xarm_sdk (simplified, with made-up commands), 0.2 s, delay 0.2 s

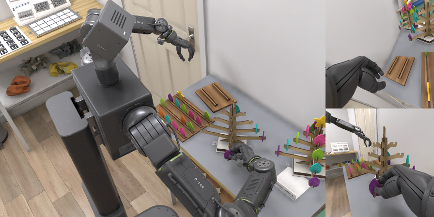R 383 -172 92, -37 63 -69, 72 66 21, 0, tips 12 35 103, 17 48 106, 3 47 105, -10 61 102, -23 63 92. L 517 357 182, -2 -21 -98, -82 57 -11, 14, tips 10 -28 104, 18 -55 105, 3 -54 105, -10 -61 102, -23 -63 92. Base. Camera -123 -820 1139, 27 68 -69, 87 -48 -13
right.set_servo_cartesian([382.9, -172.5, 91.6, 163.1, -44.1, 144.2])
right.set_gripper_position(0)
right.move_thumb(11.7, 34.8, 103.3)
right.move_index(17.1, 47.8, 105.5)
right.move_middle(2.8, 46.6, 104.7)
right.move_ring(-10.5, 61.2, 102.4)
right.move_little(-23.2, 63.3, 92.1)
left.set_servo_cartesian([517.0, 357.2, 182.0, -173.9, -10.2, -126.1])
left.set_gripper_position(145)
left.move_thumb(10.4, -28.0, 103.8)
left.move_index(17.7, -54.6, 105.2)
left.move_middle(3.1, -54.1, 104.9)
left.move_ring(-10.5, -61.3, 102.4)
left.move_little(-23.1, -63.4, 92.0)
base.move(0.0, 0.0, 0.0)

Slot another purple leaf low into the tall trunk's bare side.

right.set_servo_cartesian([382.9, -172.4, 90.7, 163.2, -44.1, 144.1])
right.set_gripper_position(73)
right.move_thumb(9.7, 20.8, 104.3)
right.move_index(17.1, 53.8, 105.5)
right.move_middle(2.9, 53.6, 103.7)
right.move_little(-23.2, 63.4, 92.1)
left.set_servo_cartesian([517.1, 357.1, 182.0, -173.8, -10.3, -126.1])
left.move_thumb(10.3, -28.1, 103.8)
left.move_ring(-10.4, -61.9, 102.3)
left.move_little(-23.1, -63.5, 92.0)
base.move(0.1, -0.2, 0.0)
